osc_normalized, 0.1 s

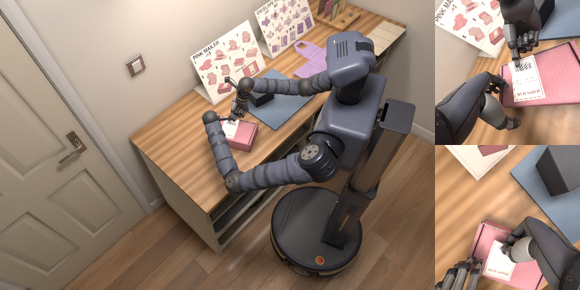R 561 -90 909, 25 72 -65, 1 -67 -74, 0, tips 15 41 124, 17 50 125, 7 45 63, -10 43 56, -22 42 51. L 579 16 918, -5 10 -99, -48 87 12, 74, tips 15 -4 124, 21 -90 125, 4 -95 126, -13 -91 121, -27 -92 108. Base. Camera 29 816 2184, 33 -47 -82, -89 -45 -11

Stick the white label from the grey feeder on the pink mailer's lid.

[0.000, 0.000, 0.000, 0.000, 0.001, -0.003, 1.00, 0.000, 0.000, 0.000, 0.000, 0.000, 0.000, 0.000, 0.000, 0.000, 0.000, 0.000, 0.000, 0.000, 0.000, 0.000, -0.091, -0.007, -0.014, 0.000, 0.000, 0.000, -0.50, 0.000, 0.000, 0.000, 0.000, 0.000, 0.000, 0.000, 0.000, 0.000, 0.000, 0.000, 0.000, 0.000, 0.000, 0.000, 0.000, 0.000, 0.000]
